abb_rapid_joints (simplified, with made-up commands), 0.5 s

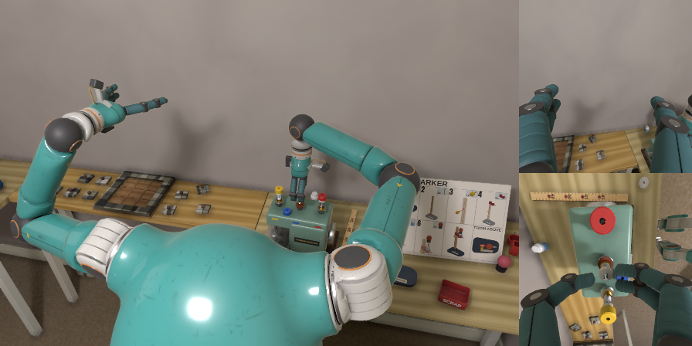R joints 101 41 -64 84 87 -98 -113, 537 -65 217, 0 -1 -100, -100 6 0, 25, tips 0 -22 129, 12 20 131, -12 20 131. L joints 37 71 52 142 -110 84 -55, 416 342 567, 98 -17 -7, -17 -99 -2, 126, tips 0 75 145, 12 -74 147, -12 -74 147. Torso joints 430. Base. Camera -401 -199 985, 78 22 -59, 24 -97 -4
T_ROB_R: MoveAbsJ [100.9,41.0,-63.7,84.0,86.9,-97.7,-112.5], v10, fine, tool0;
T_ROB_R: g_MoveTo 24.9;
T_ROB_R: Set_thumb [0.0,-22.1,129.2];
T_ROB_R: Set_index [11.5,20.0,130.6];
T_ROB_R: Set_middle [-11.5,19.9,130.6];
T_ROB_L: MoveAbsJ [37.4,71.1,51.6,142.0,-110.3,83.9,-54.7], v10, fine, tool0;
T_ROB_L: g_MoveTo 126.1;
T_ROB_L: Set_thumb [0.0,75.1,145.4];
T_ROB_L: Set_index [11.5,-74.1,146.5];
T_ROB_L: Set_middle [-11.5,-74.1,146.5];
Set_torso [430.1];
Set_base [0.0,0.0,0.0];

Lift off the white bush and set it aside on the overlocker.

T_ROB_R: MoveAbsJ [100.0,41.0,-64.5,84.3,86.3,-96.4,-112.3], v30, fine, tool0;
T_ROB_R: g_MoveTo 25.3;
T_ROB_R: Set_thumb [0.0,-21.7,129.1];
T_ROB_R: Set_index [11.5,20.9,131.1];
T_ROB_R: Set_middle [-11.5,20.8,131.0];
Set_base [0.0,-0.1,0.0];
